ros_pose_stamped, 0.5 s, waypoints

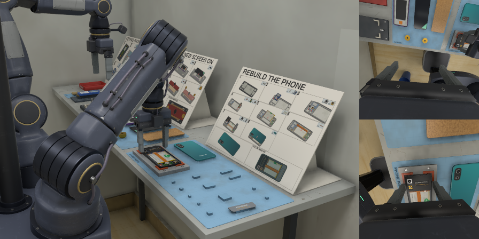R 423 109 35, 0 0 -100, 100 -6 0, 74. L 355 346 241, 0 0 -100, 0 -100 0, 110. Base. Camera -146 -949 515, 51 80 -31, 85 -53 0
right_pose: {position: {x: 0.4227, y: 0.1092, z: 0.0350}, orientation: {x: 0.726, y: 0.687, z: 0.000, w: 0.001}}
right_gripper: {position: 0.0745}
left_pose: {position: {x: 0.3552, y: 0.3458, z: 0.2409}, orientation: {x: 1.000, y: 0.000, z: -0.001, w: 0.000}}
left_gripper: {position: 0.1100}
base: {forward: 0.0000, left: 0.0000, turn_left: 0.000}

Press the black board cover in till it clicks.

right_pose: {position: {x: 0.4245, y: 0.1136, z: 0.0347}, orientation: {x: 0.729, y: 0.684, z: 0.000, w: 0.001}}
right_gripper: {position: 0.0345}
left_pose: {position: {x: 0.3554, y: 0.3459, z: 0.2408}, orientation: {x: 1.000, y: 0.000, z: 0.000, w: 0.000}}
base: {forward: 0.0001, left: 0.0002, turn_left: 0.000}
